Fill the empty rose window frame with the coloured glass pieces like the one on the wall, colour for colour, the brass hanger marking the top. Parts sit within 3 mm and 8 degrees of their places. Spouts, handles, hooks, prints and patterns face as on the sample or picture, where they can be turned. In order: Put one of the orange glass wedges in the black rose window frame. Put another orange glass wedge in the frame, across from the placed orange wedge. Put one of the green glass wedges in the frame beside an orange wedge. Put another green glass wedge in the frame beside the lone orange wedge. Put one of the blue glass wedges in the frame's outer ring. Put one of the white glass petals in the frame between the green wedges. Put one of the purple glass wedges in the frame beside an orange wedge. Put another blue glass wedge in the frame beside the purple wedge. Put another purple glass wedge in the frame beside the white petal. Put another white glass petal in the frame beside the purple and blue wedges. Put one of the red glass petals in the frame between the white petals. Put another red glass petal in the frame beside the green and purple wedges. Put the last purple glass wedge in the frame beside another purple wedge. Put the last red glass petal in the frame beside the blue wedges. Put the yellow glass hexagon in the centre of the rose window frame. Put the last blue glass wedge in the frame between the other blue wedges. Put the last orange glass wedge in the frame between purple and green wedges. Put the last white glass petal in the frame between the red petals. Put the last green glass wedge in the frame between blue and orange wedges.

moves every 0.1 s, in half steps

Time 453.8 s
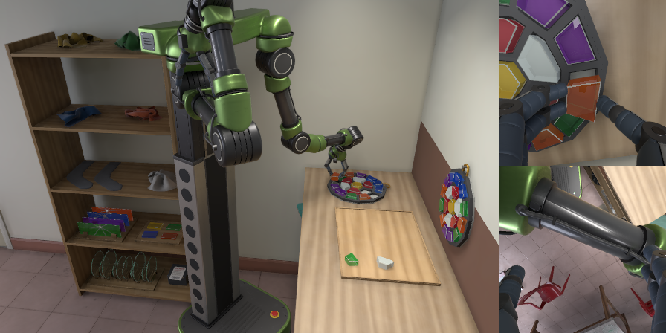C528 R468573508500600500579500439126t500425646i512574647m488574647e493597470 L606748705500600500409500541030t500523645i512476646m488476646e548678657

L498518500
L498528500
L498532500
L498528502t500496499i500504499m500504499
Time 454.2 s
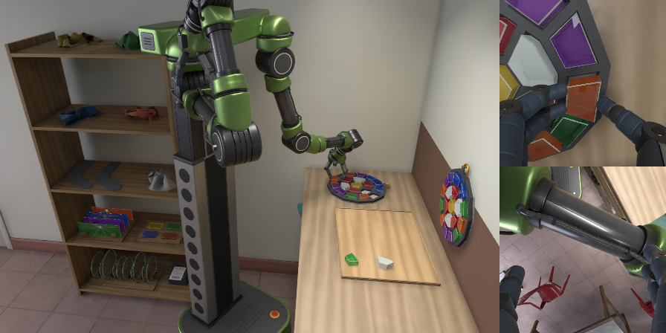C528 R468573508500600500579500439126t500425646i512574647m488574647e493597470 L606753705500600500409500541030t500523645i512476646m488476646e548678657

L498520502t500499500i500501500m500501500
L498512502t500502500i500498500m500498500
L496504501t500503500i500497500m500497500
L494500501
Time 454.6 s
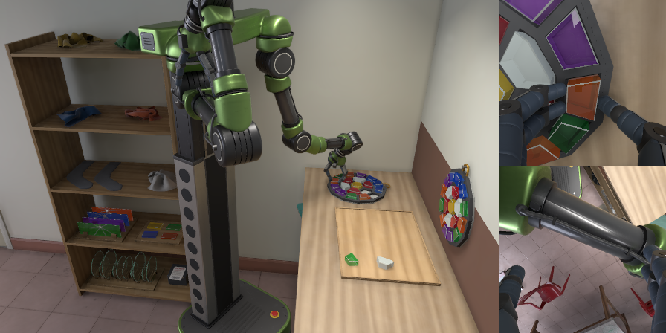C528 R468573508500600500579500439126t500425646i512574647m488574647e493597470 L606755706500600500409500541035t500526645i512474646m488474647e549677658

hold
Lm500499500
hold
hold
L500478500
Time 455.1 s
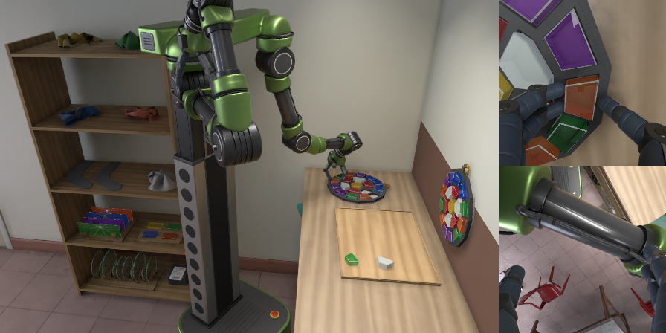C528 R468573508500600500579500439126t500425646i512574647m488574647e493597470 L605755706500600500409500541037t500527645i512472646m488472647e549678658

L501458496t500505500i500496500m500496500
L504456473499498494500t500506500
L503468443500494488500
L506482408501490480500
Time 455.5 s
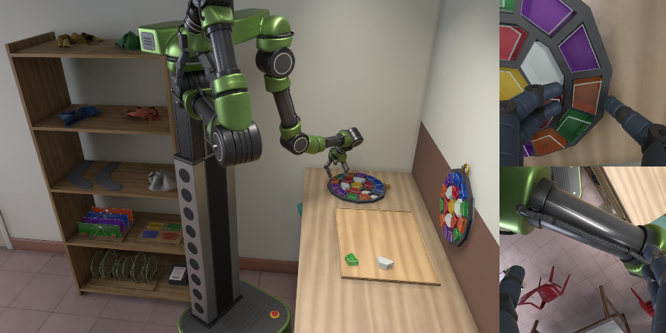C528 R468573508500600500579500439126t500425646i512574647m488574647e493597470 L606749701503600500408503540045t500532645i512469647m488469647e545679655

L508486385500486476500
L510490371498480472500
L509490367495476470500
L509492367493474471500
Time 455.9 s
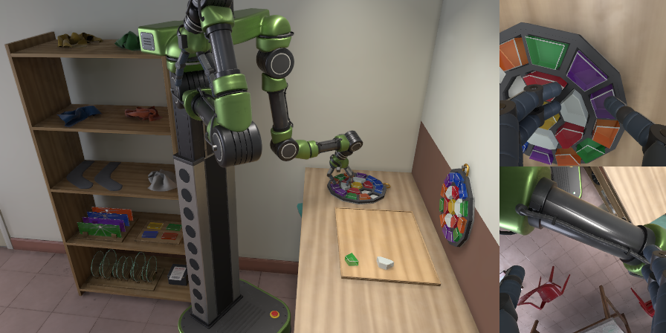C528 R468573508500600500579500439126t500425646i512574647m488574647e493597470 L609747679519598502406518529047t500532645i512469646m488469647e533682646

L511494367492470475500
L513496366489466480500
L513496366487464484500
L513498366486462490500
